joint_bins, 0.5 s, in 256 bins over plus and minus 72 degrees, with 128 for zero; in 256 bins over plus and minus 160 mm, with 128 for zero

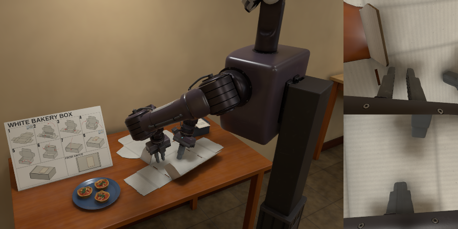R joints 50 34 -84 81 -52 -15 38, 446 -70 18, 3 33 -94, 100 -6 1, 0. L joints 57 19 -86 69 -61 -19 113, 488 27 33, 4 -19 -98, -30 -94 17, 19. Torso joints 856. Base. Camera -337 901 876, 59 -68 -44, -75 -66 2

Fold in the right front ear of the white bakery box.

131 147 125 152 110 111 142 0 141 110 99 131 121 131 66 236 128 128 128 128
